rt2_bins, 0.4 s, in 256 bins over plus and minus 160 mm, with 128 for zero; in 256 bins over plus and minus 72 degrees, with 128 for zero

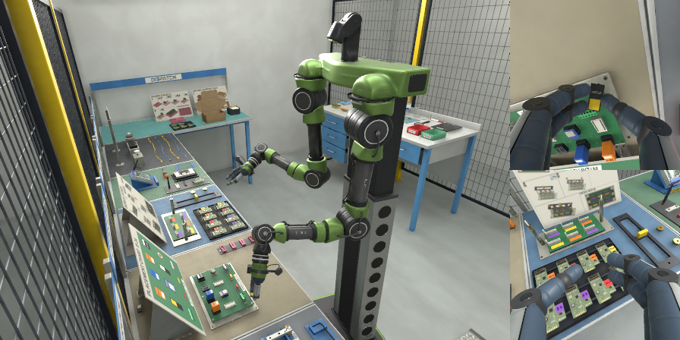R 439 -429 1073, 80 -18 -57, -23 -97 0, 30, tips 0 -24 145, 12 23 146, -12 23 146. L 495 229 932, 15 -8 -99, 30 95 -4, 13, tips 0 16 145, 12 -14 147, -12 -15 146. Base. Camera 701 1094 1866, -23 -87 -43, -96 28 -5

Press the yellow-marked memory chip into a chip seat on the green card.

0 128 128 128 128 128 128 194 128 128 128 128 128 128 128 128 128 181 119 114 134 140 161 255 128 128 128 128 128 128 128 128 128 128 128 128
